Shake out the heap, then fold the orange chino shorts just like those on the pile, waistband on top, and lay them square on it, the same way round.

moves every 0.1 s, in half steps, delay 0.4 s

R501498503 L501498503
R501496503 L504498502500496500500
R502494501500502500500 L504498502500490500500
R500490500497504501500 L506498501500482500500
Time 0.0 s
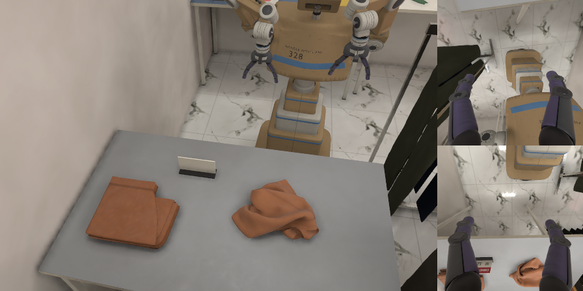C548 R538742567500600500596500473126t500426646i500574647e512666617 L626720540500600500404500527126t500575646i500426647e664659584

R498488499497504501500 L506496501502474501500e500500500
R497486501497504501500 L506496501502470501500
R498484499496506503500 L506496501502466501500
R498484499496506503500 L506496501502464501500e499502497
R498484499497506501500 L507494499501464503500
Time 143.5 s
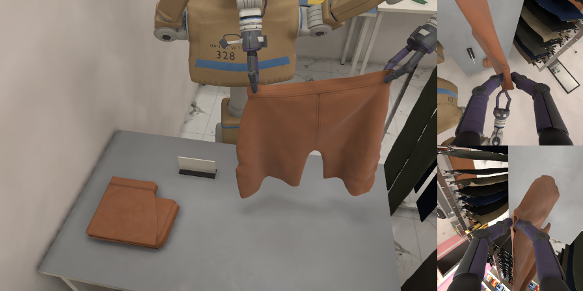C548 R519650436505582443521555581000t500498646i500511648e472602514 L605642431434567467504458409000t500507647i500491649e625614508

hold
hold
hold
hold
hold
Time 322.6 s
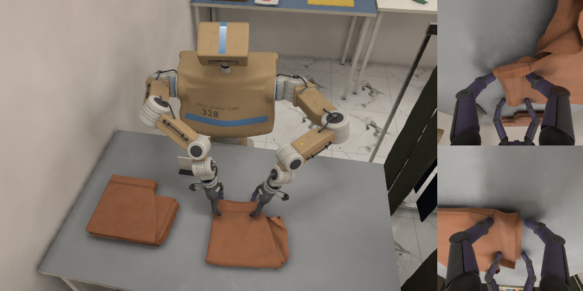C548 R490793432522597494514502599054t500463646i500533646e436702472 L522793430461592504486499401052t500536646i500467647e592714459

Ri500495500 Lt500501500i500506500
Ri500495500 L501502507t500501500i500506500
Ri500495500 Li500506500
R499502506i500495500 Li500506499
Ri500495500 Li500506499
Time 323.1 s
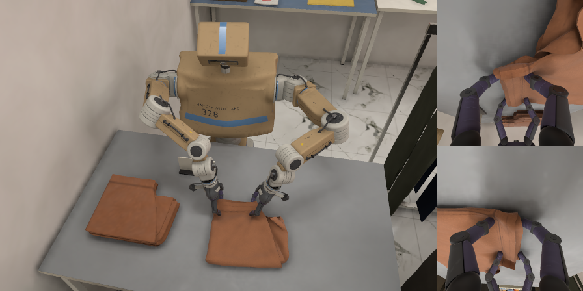C548 R490793432522597495514502599047t500463646i500527646e436702472 L522793430461592505486499401042t500533646i500475647e592714459

Ri500495500 Li500506499
Rt500500501i500495500 Li500505500
Ri500495500 L500502504i500505500
Ri500495500 Li500505500
R498502504i500495500 Li500505500
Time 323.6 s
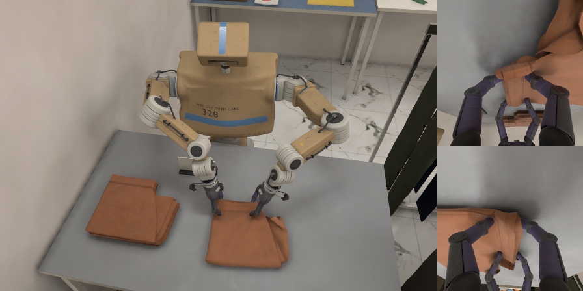C548 R490793432522597495514502599041t500462645i500520646e436702472 L522793430461592505486499401036t500535646i500482647e592714459

Ri500495500 Li500505500
Ri500495500 Li500505500
Ri500495500 Li500506500
Ri500494500 Li500506500
Ri500494500 Li500506500
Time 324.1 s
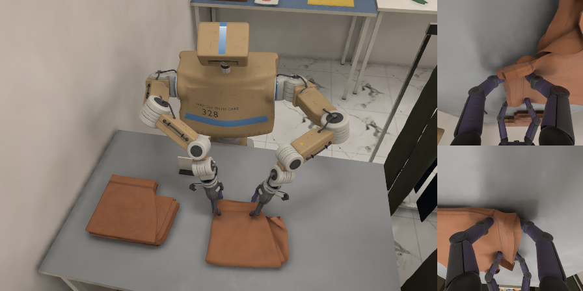C548 R490793432522597495514502599034t500463646i500513647e436702472 L522793430461592505486500401030t500535646i500489647e592714459

Ri500494500 Li500506499
Ri500494499 Lt500493499i500510495
Rt500502500i500496498 Lt500481496i500523486
Rt500514498i500482490 Lt500471491i500533475
Rt500525494i500470480 Lt500472490i500530477
